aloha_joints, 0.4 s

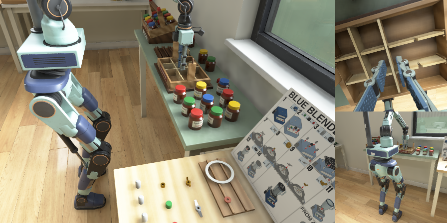R joints -23 48 -30 96 32 44 -26, 559 17 866, 1 0 -100, 7 -100 0, 25. Torso joints 382. Base. Camera 263 -1040 1395, 18 78 -60, 98 -19 4
[-0.404, 0.842, -0.519, 1.669, 0.556, 0.773, -0.446, 0.18, 0.382, 0.000, 0.000, 0.000]

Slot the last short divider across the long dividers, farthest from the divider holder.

[-0.426, 0.770, -0.494, 1.545, 0.441, 0.900, -0.555, 0.18, 0.382, 0.000, 0.000, 0.000]
